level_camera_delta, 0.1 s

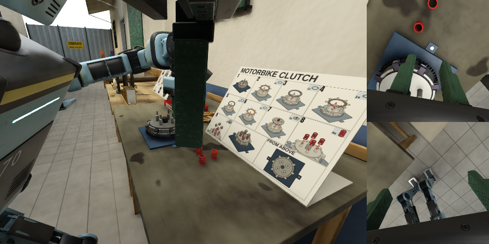R -4 54 60, 0 100 0, -14 0 -99, 110. L -5 184 540, 0 100 0, -71 0 -70, 35. Base. Camera 307, 0 36 93, 100 -1 0

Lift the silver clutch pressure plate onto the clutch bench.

R500500500500500500500 L473500543500513501500
